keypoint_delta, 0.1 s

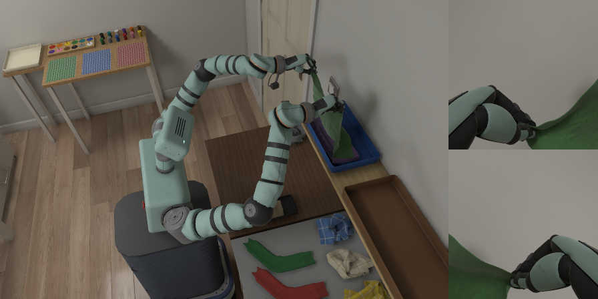R 287 842 845, 67 70 25, 69 -71 16, 0, tips 13 35 105, 17 42 105, 4 40 106. L 239 845 1043, 71 70 8, -68 72 -15, 0, tips 12 -35 105, 17 -42 105, 3 -38 105. Base. Camera 2262, -7 76 64, 100 9 0

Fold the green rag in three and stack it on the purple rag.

R508487502511491502510489502t502524489i500486494m500491495 L509487502509491502508489502t503477490i499516493m501507496 B500500500
